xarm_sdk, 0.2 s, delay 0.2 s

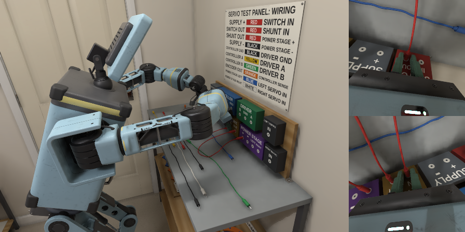R 666 41 68, 44 20 -88, -1 98 22, 20. L 665 230 71, 43 -2 -90, 0 100 -2, 20. Base. Camera 185 -853 594, 20 89 -41, 96 -26 -7
right.set_servo_cartesian([666.1, 41.3, 68.2, 166.2, 25.4, 174.5])
right.set_gripper_position(151)
left.set_servo_cartesian([665.4, 229.7, 71.1, -178.6, 25.6, -179.2])
left.set_gripper_position(151)
base.move(0.0, 0.0, 0.0)

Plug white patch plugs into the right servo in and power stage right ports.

right.set_servo_cartesian([648.9, 29.7, 83.1, 166.8, 25.2, 172.3])
left.set_servo_cartesian([649.1, 228.0, 86.2, -178.6, 25.6, -176.7])
